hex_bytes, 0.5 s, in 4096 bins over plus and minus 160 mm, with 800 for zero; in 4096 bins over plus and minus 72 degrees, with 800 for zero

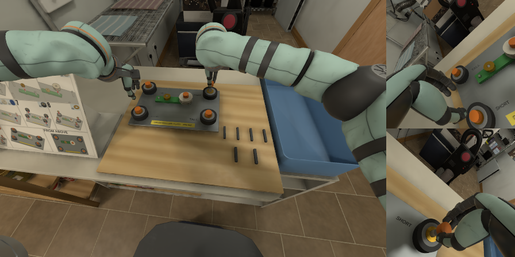R 56 349 452, 0 100 0, 30 0 95, 15, tips 13 23 104, 18 51 106, 4 50 105. L -194 307 361, 0 100 1, 5 1 -100, 33, tips 13 -17 104, 18 -62 105, 3 -62 106. Base. Head 7 42. Camera 445, -2 82 57, 100 3 0

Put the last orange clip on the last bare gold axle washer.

8048178E1800800800FFF7F480D800800800800800800800800800800800800800970800800800800800800800800800800800800800800
